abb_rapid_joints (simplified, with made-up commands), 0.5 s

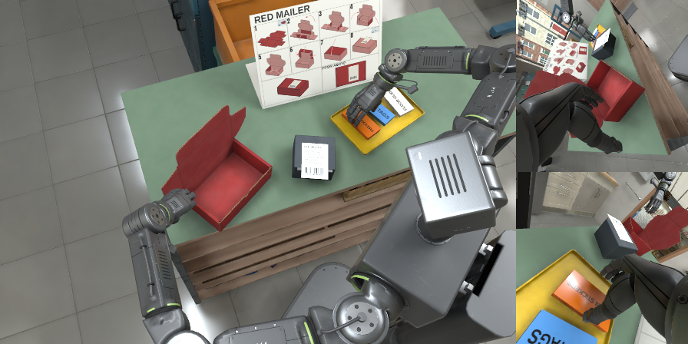R joints 71 96 -102 102 129 -53 -93, 330 -421 56, 0 0 -100, 26 96 0, 68, tips 12 -1 104, 18 79 106, 3 80 105, -10 80 102, -23 81 89. L joints 84 52 -90 89 116 -59 -77, 549 187 160, 26 -2 -97, 16 99 2, 72, tips 13 3 104, 18 -81 105, 3 -82 105, -11 -82 102, -23 -82 89. Torso joints 806. Base. Camera 165 423 1246, 24 -37 -90, -81 -58 2
T_ROB_R: MoveAbsJ [71.3,96.4,-101.9,102.1,129.1,-53.2,-92.9], v10, fine, tool0;
T_ROB_R: g_MoveTo 67.7;
T_ROB_R: Set_thumb [12.5,-0.7,104.4];
T_ROB_R: Set_index [17.6,79.3,105.6];
T_ROB_R: Set_middle [3.3,79.9,105.3];
T_ROB_R: Set_ring [-10.4,80.1,102.2];
T_ROB_R: Set_little [-22.9,81.0,89.3];
T_ROB_L: MoveAbsJ [83.9,52.2,-90.0,89.0,115.7,-58.7,-76.8], v10, fine, tool0;
T_ROB_L: g_MoveTo 72.0;
T_ROB_L: Set_thumb [12.6,3.1,104.2];
T_ROB_L: Set_index [17.5,-81.2,105.2];
T_ROB_L: Set_middle [2.8,-81.7,105.1];
T_ROB_L: Set_ring [-10.7,-81.8,102.5];
T_ROB_L: Set_little [-23.3,-82.5,88.6];
Set_torso [806.0];
Set_base [0.0,0.0,0.0];

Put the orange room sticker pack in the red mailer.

T_ROB_R: MoveAbsJ [68.2,92.4,-105.4,98.0,133.0,-48.2,-98.5], v80, fine, tool0;
T_ROB_R: g_MoveTo 68.3;
T_ROB_R: Set_thumb [12.6,-0.9,104.6];
T_ROB_R: Set_index [17.6,79.5,105.8];
T_ROB_R: Set_middle [3.6,79.9,105.4];
T_ROB_R: Set_ring [-10.3,80.3,102.2];
T_ROB_R: Set_little [-23.4,81.1,89.5];
T_ROB_L: g_MoveTo 71.6;
T_ROB_L: Set_thumb [12.6,3.0,104.2];
T_ROB_L: Set_index [17.5,-81.4,105.1];
T_ROB_L: Set_middle [2.9,-81.0,105.0];
T_ROB_L: Set_ring [-10.7,-82.0,102.4];
T_ROB_L: Set_little [-23.1,-82.1,89.0];
Set_base [0.0,0.2,0.0];
